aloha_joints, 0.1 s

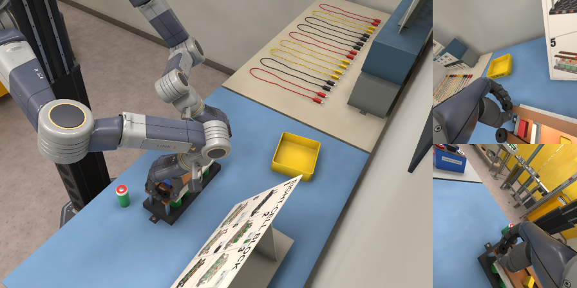R joints 9 75 -101 52 96 -108 -162, 459 -123 119, -1 -1 -100, -89 -46 1, 18, tips 16 30 124, 24 64 125, 6 62 125, -10 43 56, -22 42 51. L joints 21 33 -73 96 -6 -107 90, 462 97 121, 1 -1 -100, -74 -67 0, 17, tips 14 -30 124, 24 -63 126, 6 -63 125, -10 -41 58, -21 -40 52. Torso joints 721. Base. Camera 829 -519 889, -34 59 -73, 83 55 5
[0.362, 0.585, -1.282, 1.679, -0.096, -1.872, 1.572, 0.18, 0.014, -0.030, 0.124, 0.024, -0.063, 0.126, 0.006, -0.063, 0.125, -0.010, -0.041, 0.058, -0.021, -0.040, 0.052, 0.154, 1.308, -1.766, 0.905, 1.673, -1.880, -2.826, 0.19, 0.016, 0.030, 0.124, 0.024, 0.064, 0.125, 0.006, 0.062, 0.125, -0.010, 0.043, 0.056, -0.022, 0.042, 0.051, 0.721, 0.000, 0.000, 0.000]

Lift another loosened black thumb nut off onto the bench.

[0.282, 0.598, -1.222, 1.632, -0.098, -1.945, 1.657, 0.03, 0.017, -0.045, 0.120, 0.022, -0.053, 0.123, 0.006, -0.057, 0.123, -0.010, -0.041, 0.057, -0.021, -0.041, 0.052, 0.156, 1.309, -1.766, 0.910, 1.674, -1.880, -2.823, 0.03, 0.016, 0.038, 0.122, 0.023, 0.060, 0.124, 0.006, 0.059, 0.124, -0.010, 0.043, 0.055, -0.021, 0.041, 0.051, 0.721, 0.000, 0.000, 0.000]
